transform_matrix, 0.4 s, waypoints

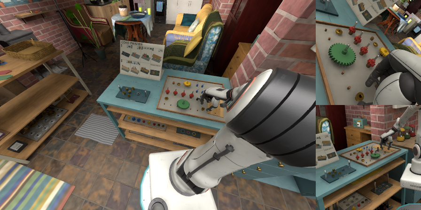R 437 -228 66, 5 2 -100, 95 31 5, 24, tips 21 35 176, 22 98 178, 9 62 106, -14 57 94, -30 55 84. Base. Head -6 51. Camera 16 148 645, 62 -6 -78, -10 -100 0
matrix: -0.310 0.950 0.046 0.437 0.951 0.309 0.023 -0.228 0.008 0.051 -0.999 0.066; gripper: 0.024; thumb: 0.021 0.035 0.176; index: 0.022 0.098 0.178; middle: 0.009 0.062 0.106; ring: -0.014 0.057 0.094; little: -0.030 0.055 0.084
base: 0.000 0.000 0.000
head: -0.100 0.896

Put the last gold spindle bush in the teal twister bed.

matrix: -0.311 0.949 0.046 0.438 0.951 0.310 0.013 -0.227 -0.002 0.048 -0.999 0.057; thumb: 0.021 0.036 0.176; index: 0.021 0.097 0.178; middle: 0.009 0.062 0.105
head: -0.101 0.895
